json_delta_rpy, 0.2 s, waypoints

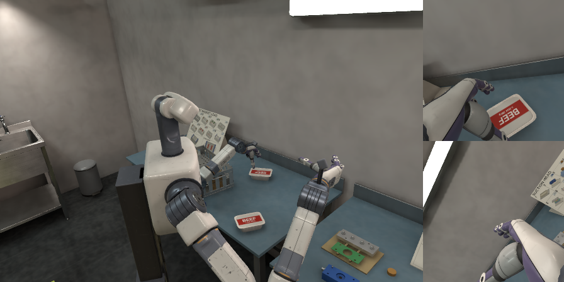R 534 -132 508, 4 100 6, 99 -3 -13, 96, tips 15 -12 123, 21 106 124, 4 106 125, -13 107 122, -28 104 102. L 523 601 127, 33 -5 -94, -54 -83 -15, 96, tips 15 11 124, 24 -104 125, 7 -104 125, -10 -40 66, -21 -39 60. Base. Camera 78 -978 1013, 11 91 -41, 98 -15 -9

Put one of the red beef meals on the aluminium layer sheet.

{"right": {"position": {"x": 0.2, "y": -0.2, "z": -0.1}}, "left": {"position": {"x": 27.6, "y": 3.6, "z": -27.1}, "rotation": {"roll": 2.9, "pitch": 1.3, "yaw": 5.5}, "middle": {"middle_x": 0.0, "middle_y": -0.7, "middle_z": 0.0}, "ring": {"ring_x": -0.1, "ring_y": -0.5, "ring_z": 0.1}, "little": {"little_x": 0.2, "little_y": 0.1, "little_z": 0.1}}, "base": {"forward": 0.0, "left": 0.1, "turn_left": 0.0}}
